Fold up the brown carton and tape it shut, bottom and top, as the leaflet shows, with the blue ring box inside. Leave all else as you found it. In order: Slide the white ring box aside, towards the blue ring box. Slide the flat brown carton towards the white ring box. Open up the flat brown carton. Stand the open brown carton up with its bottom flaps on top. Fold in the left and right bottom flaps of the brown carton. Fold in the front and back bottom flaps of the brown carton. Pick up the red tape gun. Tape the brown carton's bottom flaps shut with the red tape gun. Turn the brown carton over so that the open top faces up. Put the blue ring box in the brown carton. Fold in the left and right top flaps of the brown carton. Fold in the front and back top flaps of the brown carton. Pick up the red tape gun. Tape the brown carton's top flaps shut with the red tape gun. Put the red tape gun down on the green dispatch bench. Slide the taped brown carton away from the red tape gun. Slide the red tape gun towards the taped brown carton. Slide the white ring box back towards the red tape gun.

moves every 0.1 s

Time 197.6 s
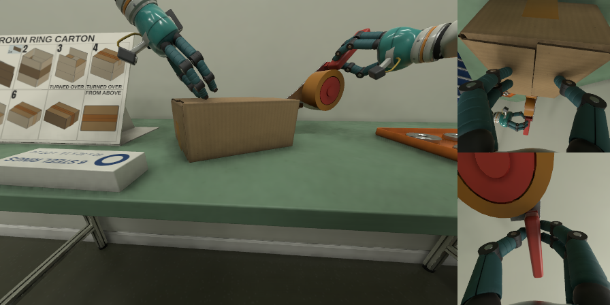C522 R579481372460501591437427473015t500483645i512515646m488516646e635455256 L485499337557581517461508592068t500542645i512458646m488457647e398472279 E492522

Lt500502501i500499501
Lt500503501
hold
Lt500504501
R500499502 Li500499501
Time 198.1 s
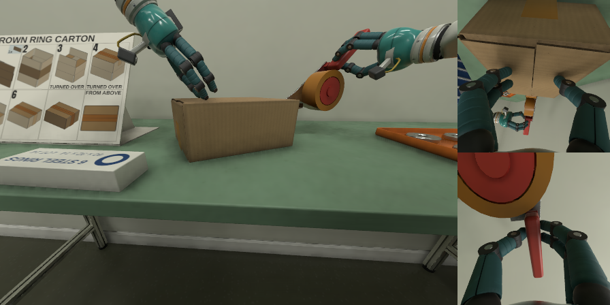C522 R579482372460501591437427473015t500483645i512515646m488516646e635455256 L485499337556581517461507592067t500542645i512458646m488457647e398472280 E492522

Lt500505501
hold
Lt500506501
Li500498501
Lt500506501
R495509498499501502500 Lt500506501
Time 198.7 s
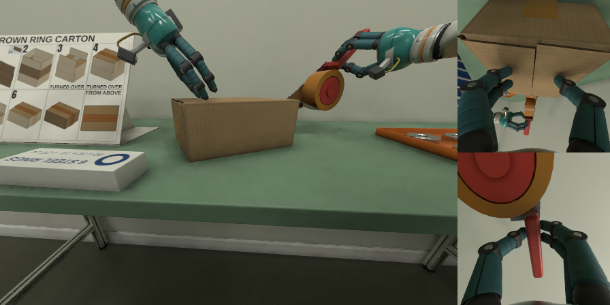C522 R579481372460501591437427473015t500483645i512515646m488516646e635455256 L485499337556581517461507592068t500542645i512458647m488457647e398472280 E492522

R488524491498501504500 Lt500507501
R484531488497501507500 Li500497501
R484525492496501511500
R487516496495500513500 Li500496500
